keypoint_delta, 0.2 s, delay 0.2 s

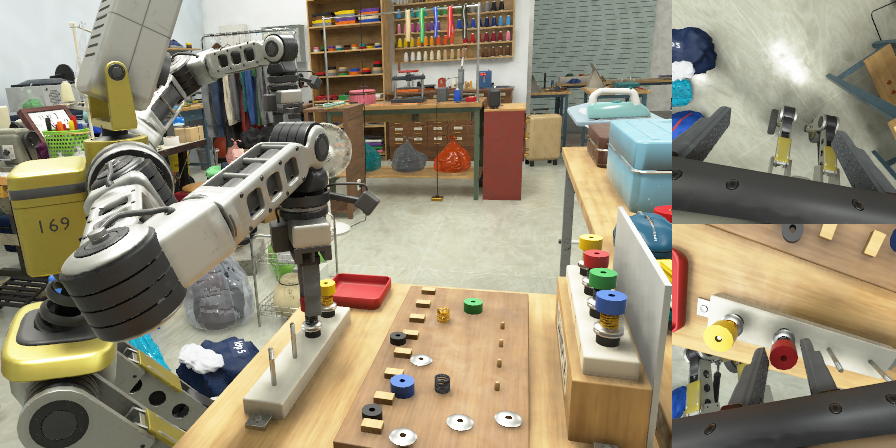R -52 303 692, 0 100 0, 21 0 -98, 35. L -119 165 1263, 0 100 0, 38 0 -92, 110. Base. Camera 377, -2 27 96, 100 6 0

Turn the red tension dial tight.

R500500500509500466490500534 L500500500 B500500500
